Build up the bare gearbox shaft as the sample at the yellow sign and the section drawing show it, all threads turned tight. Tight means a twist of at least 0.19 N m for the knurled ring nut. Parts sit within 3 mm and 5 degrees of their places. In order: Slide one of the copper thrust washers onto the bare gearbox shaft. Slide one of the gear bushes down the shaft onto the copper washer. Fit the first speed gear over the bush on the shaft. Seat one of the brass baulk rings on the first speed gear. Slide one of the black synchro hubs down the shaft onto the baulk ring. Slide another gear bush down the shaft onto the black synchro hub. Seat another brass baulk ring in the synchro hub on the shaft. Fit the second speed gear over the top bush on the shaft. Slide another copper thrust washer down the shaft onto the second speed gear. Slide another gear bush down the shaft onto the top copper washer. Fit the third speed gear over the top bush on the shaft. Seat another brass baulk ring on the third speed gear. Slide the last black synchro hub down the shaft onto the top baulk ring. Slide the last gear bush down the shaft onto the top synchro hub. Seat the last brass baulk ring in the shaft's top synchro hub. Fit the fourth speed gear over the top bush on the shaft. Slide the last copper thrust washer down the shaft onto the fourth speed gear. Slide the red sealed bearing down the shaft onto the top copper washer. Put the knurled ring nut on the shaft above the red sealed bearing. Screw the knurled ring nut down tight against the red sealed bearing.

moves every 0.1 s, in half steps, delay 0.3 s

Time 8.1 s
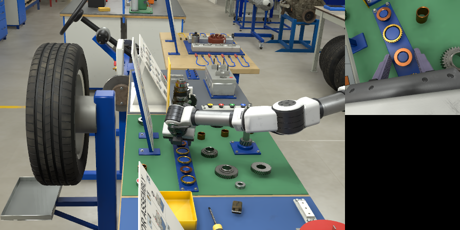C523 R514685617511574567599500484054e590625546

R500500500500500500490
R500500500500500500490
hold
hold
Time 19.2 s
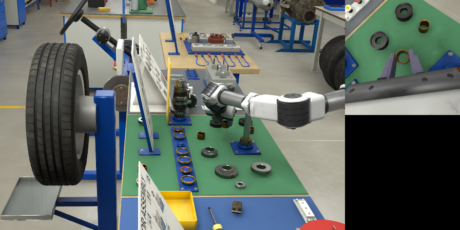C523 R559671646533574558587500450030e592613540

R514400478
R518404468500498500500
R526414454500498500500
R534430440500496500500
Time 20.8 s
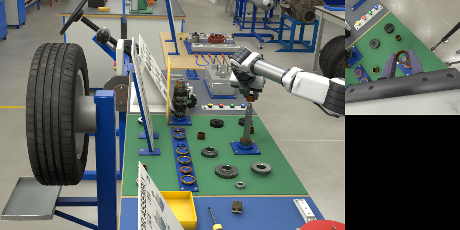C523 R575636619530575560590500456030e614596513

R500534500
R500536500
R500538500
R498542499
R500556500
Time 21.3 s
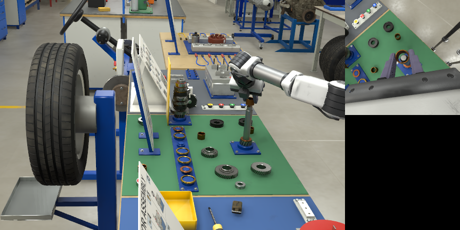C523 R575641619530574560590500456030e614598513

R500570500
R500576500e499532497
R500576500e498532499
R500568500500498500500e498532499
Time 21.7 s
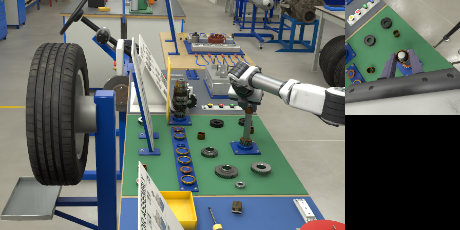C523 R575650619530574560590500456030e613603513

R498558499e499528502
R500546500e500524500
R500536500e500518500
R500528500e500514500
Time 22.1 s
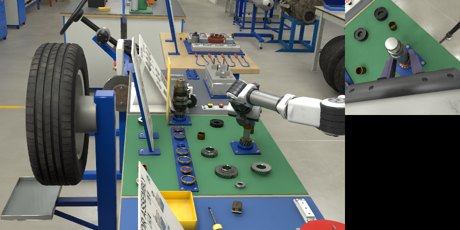C523 R575665619530574560590499456030e613610513

R500520500e500508500
R500510500e500504500
hold
hold
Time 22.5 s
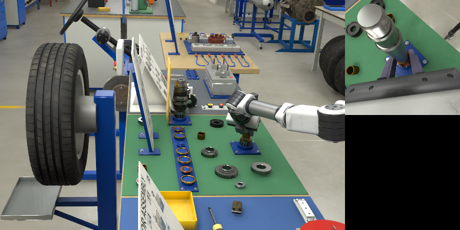C523 R575674619529574560590500457030e612614513

R500500500500500500511
hold
hold
hold
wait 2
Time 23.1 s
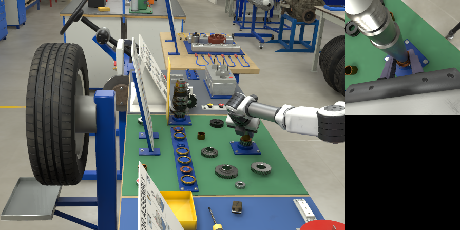C523 R575675619529574560590500457030e612615513

R497496492500500500540
R490488478500500500540
R477478456500500500537
R468472437
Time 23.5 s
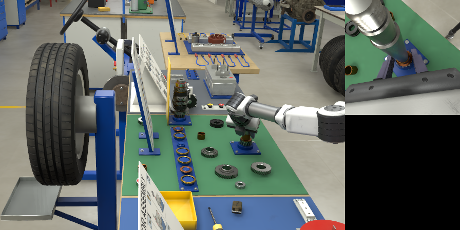C523 R575675619529574560590500457048e612615513

R461474423500498500500
R456480414
R453488409500496500500
R454496407500496500500e519496486
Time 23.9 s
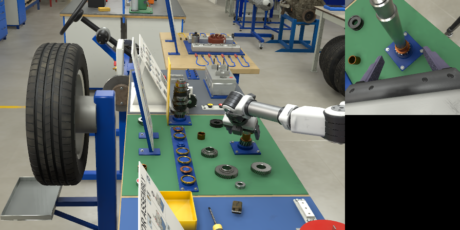C523 R571670608529574560590500457092e615614510

R454504407500496500500e515498489
R454512412500496500500
R458520420500494500500
R465526433
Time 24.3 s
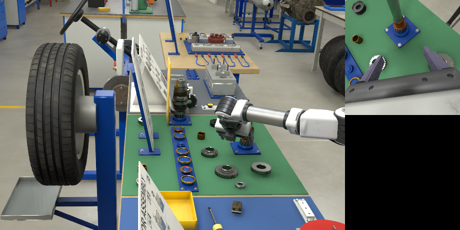C523 R561668589528574561591500459092e621613507

R476528453
R487528475
R494520489499498502500
R499510497
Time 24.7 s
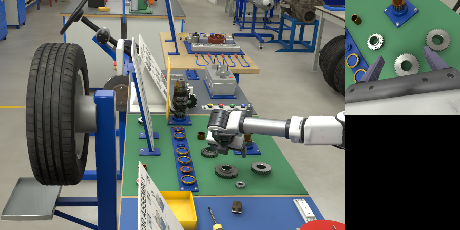C523 R554672574526574562592500462092e622616506

hold
hold
R500514500
R499528497
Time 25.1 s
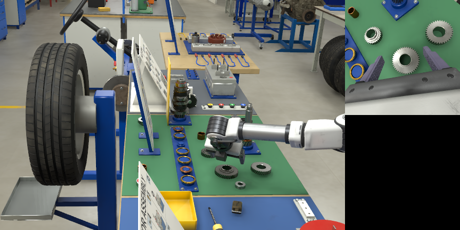C523 R553676571525574562593500463092e622618506

R501538498
R501540498
R501536498498500499500
R499528497
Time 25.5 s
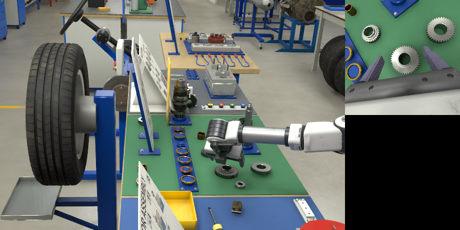C523 R553679571525574562593500463092e622619506

R498518499
R500510500
hold
R500502500
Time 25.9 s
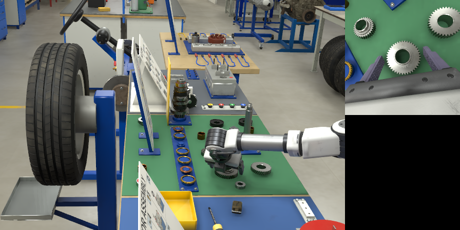C523 R553686571525575562593500463092e621623507

R500502500500500500460
R500500500500500500460
R500500500500500500460
hold
R500500500500500500460
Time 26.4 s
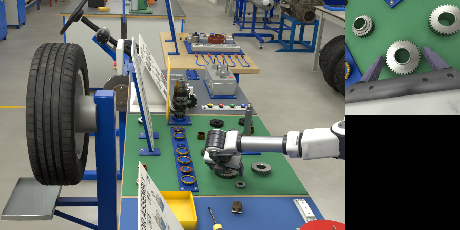C523 R553687571525575562593500463092e621624507

R500500500500500500490
R500500500500500500490
R500500500500500500490
hold
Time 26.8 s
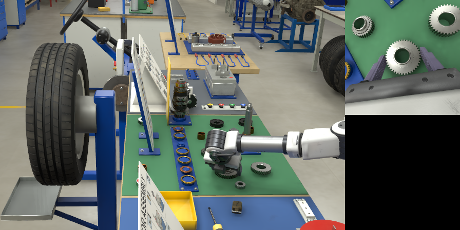C523 R553687571525575562593500463079e621624507

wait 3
R501478503
R502454505
R506424511e504454491
R511404520
R517394531501502498500
R520394541
R525400549503504499500
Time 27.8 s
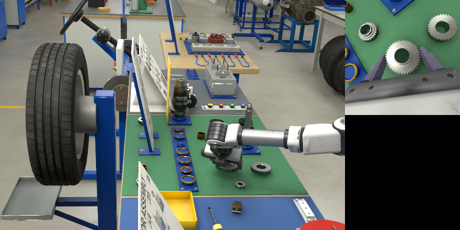C523 R553679572525575562593500463079e622619506

R529404555
R532410563500504500500e498448506
R534416568e494450508
R538424576500504500500e491458511
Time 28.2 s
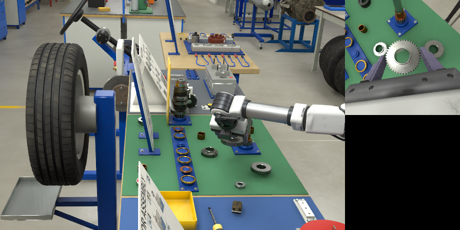C523 R557658580526575561592499461079e623608505

R540434580e487462516
R543446585503504499500e483466519
R544462588503504499500e477472523
R542486582
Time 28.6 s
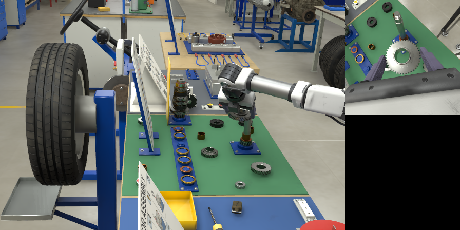C523 R564641594527575560591500459079e621599507

R534506568500502500500
R523520544500502500500
R512522524
R505514509
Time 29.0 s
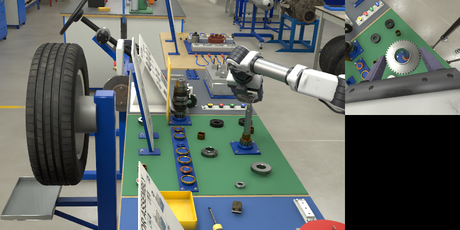C523 R573634614529574560590500457079e616592512

hold
hold
hold
R497512497
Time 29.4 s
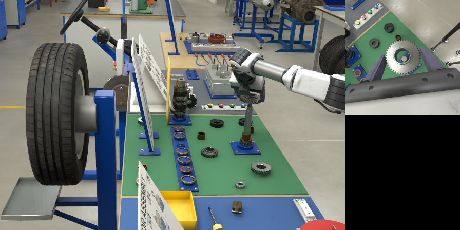C523 R576638619529575560590500456079e614594513

R497528497
R497550497503500499500
R501564498
R501578498e493536501
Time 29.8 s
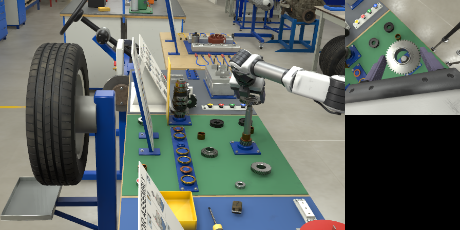C523 R575640618529575560590500456079e614595513

R500578500e492532503
R500572500e496532500
R501562498
R501552498
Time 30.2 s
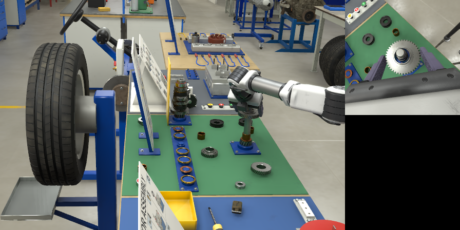C523 R575654618530574560590499456079e614601513

R499542497
R500534500
R500528500
R500526500
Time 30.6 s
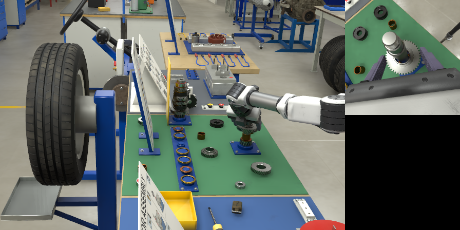C523 R575667618530574560590500456079e613607513

R500524500
R501522498
R501516498
R500506500
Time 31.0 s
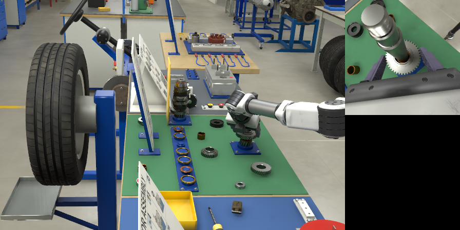C523 R575673618530574560590500456079e612611513

hold
R500500500
hold
R500498500
hold
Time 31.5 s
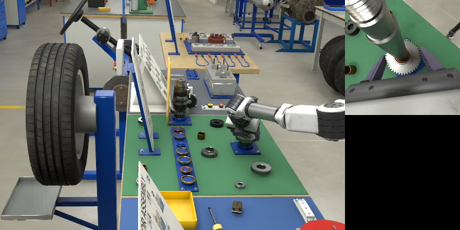C523 R575676618530574560590500456079e612613513

hold
hold
R500500500500500500511
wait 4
R494494489
R485486474
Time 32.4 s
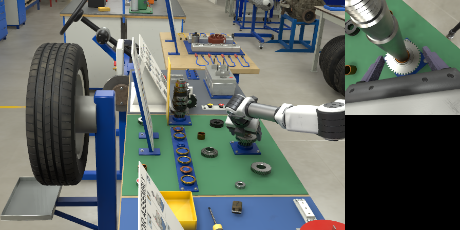C523 R575676618529574560590500456090e612613513

R466476458500498500500
R446470447500494500500
R426472450497490501500
R410478460497486501500
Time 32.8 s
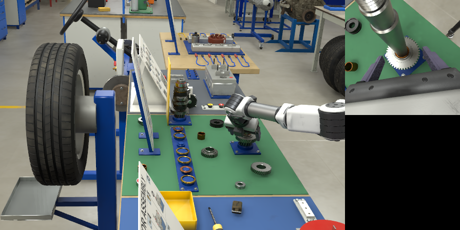C523 R573674615530574560590500456090e613613513

R399486471497484501500
R394490479498482499472
R393494486497480501500e463498537
R392498488497480501500e461496542
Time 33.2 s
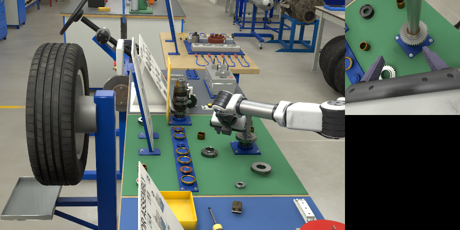C523 R557669605524575562593500464090e613611512

R394504490497480501500e458500548
R395508493499480502500
R406514496499482502500
R424518496497486501500
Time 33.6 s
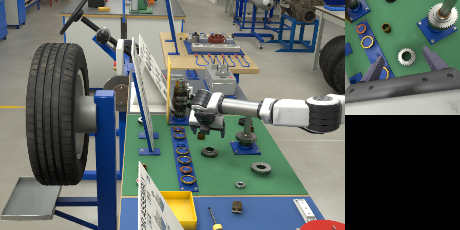C523 R535667602516576563597499476086e605611520

R449522498497490501500
R470524498
R487518499499496502500
hold
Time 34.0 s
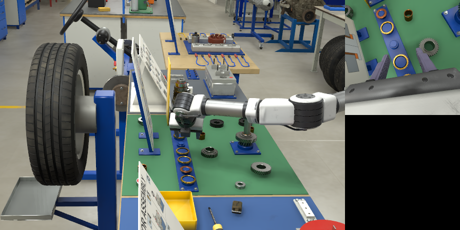C523 R518670600509576564599499487062e597614531

R499502502
hold
R500502500
R500510500
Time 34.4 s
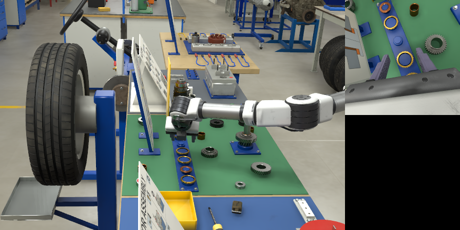C523 R515673600507576564599499489062e595616533

R500522500
R499534502
R499540502
R500538500
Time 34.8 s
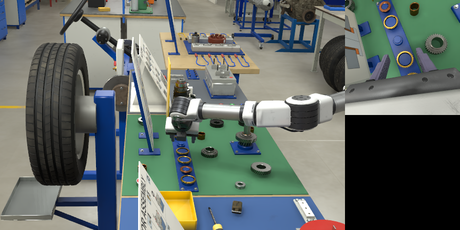C523 R515674600507576564599499489062e595616533

R500530500
R500520500
R500512500
hold
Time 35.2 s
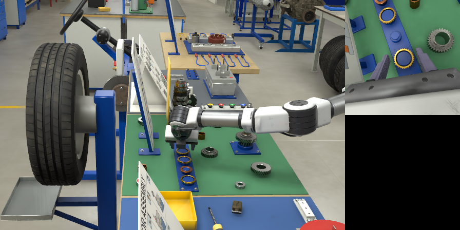C523 R515682600507576564599499489062e595620535

R500502500
R500502500500500500460
R500500500500500500460
R500500500500500500460
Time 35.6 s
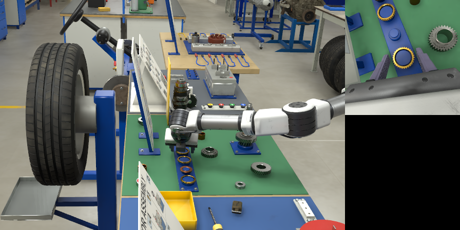C523 R515684601507576564599499489062e595622535

R500498500500500500460
R500500500500500500490
R500500500500500500490
R500500500500500500490
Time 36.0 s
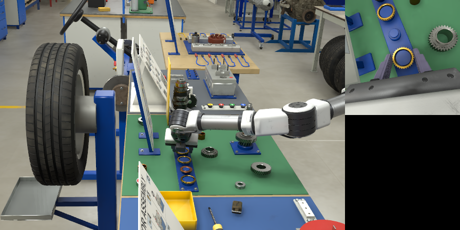C523 R515684601507576564599500489049e595622535

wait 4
R500480500
R502458501
R506432500
R512416503500504500500
R524406506500506500500e509442478
R537404511500508500500
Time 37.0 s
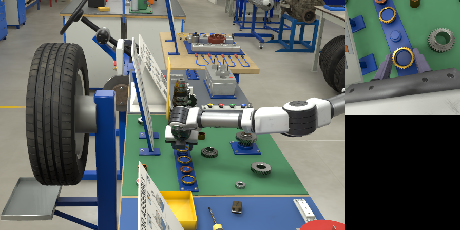C523 R515681601507576564599499490049e595620534

R550410514500508500500
R563420520500510500500
R576430521501514498500
R585438525501516498500
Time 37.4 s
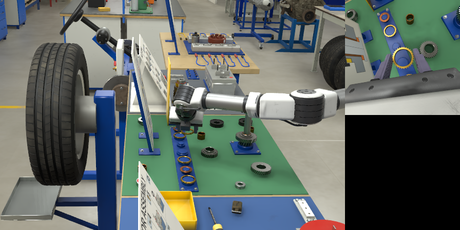C523 R520662602509577564599500486049e597609530

R591450527501516498500e532464470
R594458529500516500500e531468472
R597464527501516498500e530472474
R599468528501516498500e530476476
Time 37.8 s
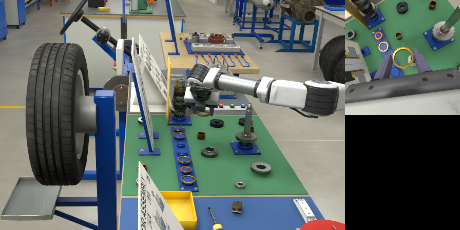C523 R537646607515577562597500477049e605598522

R599476528501516498500e526480480
R599482528501516498500
R585490525500514500500
R570498520500512500500
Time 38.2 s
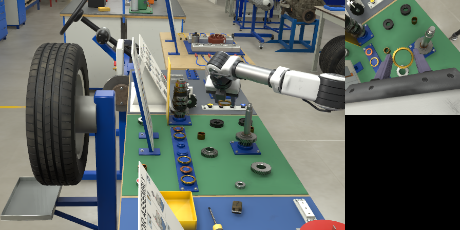C523 R554639612521577561595500468049e610594518

R548508514501510498500
R529514508
R512512503
hold
